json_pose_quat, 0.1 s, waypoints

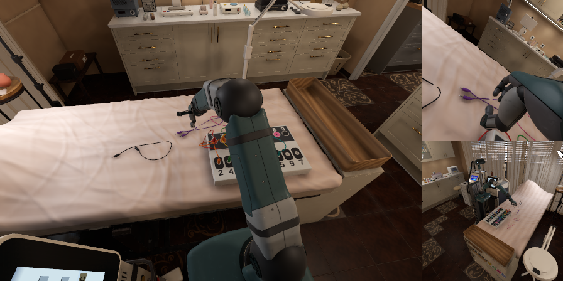R 716 107 141, 0 14 -99, 100 -6 -1, 15, tips 17 26 106, 17 69 108, 6 44 75. Base. Head -12 49. Camera 16 157 798, 64 -14 -75, -21 -98 0
{"arm": {"position": [0.716, 0.107, 0.141], "rotation": [0.051, -0.726, -0.684, -0.048], "gripper": 0.015, "thumb": [0.017, 0.026, 0.106], "index": [0.017, 0.069, 0.108], "middle": [0.006, 0.044, 0.075]}, "base": [0.000, 0.000, 0.000], "head": [-0.214, 0.854]}

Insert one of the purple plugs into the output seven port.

{"arm": {"position": [0.749, 0.146, 0.078], "rotation": [0.044, -0.734, -0.676, -0.049], "gripper": 0.016, "index": [0.018, 0.069, 0.107], "middle": [0.006, 0.044, 0.076]}, "head": [-0.213, 0.843]}
